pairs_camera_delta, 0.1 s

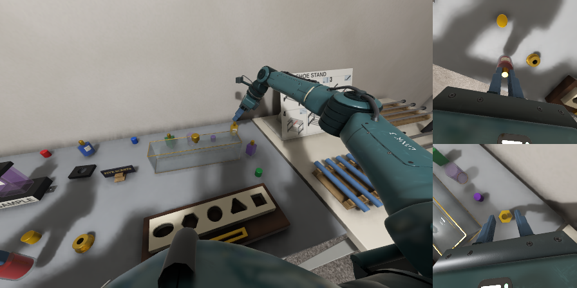R 96 -134 680, -45 55 70, 33 -63 71, 42. L -427 222 271, 0 75 66, 88 -32 36, 14. Base. Camera 459, 0 -75 -66

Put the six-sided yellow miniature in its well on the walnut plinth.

L: position x=+24 y=-19 z=+7 rotation rx=-0.1 ry=-7.0 rz=-6.2 grip=-14
